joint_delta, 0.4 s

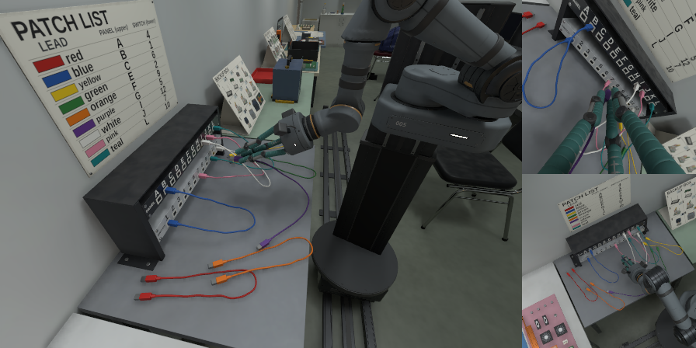R joints -45 109 54 126 23 -72 109, 392 -388 188, 33 -81 -49, 20 -44 87, 16. Torso joints 825. Base. Camera 843 -49 576, -66 -41 -63, -52 86 -1

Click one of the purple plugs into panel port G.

R608413531363481602463484 B500500500
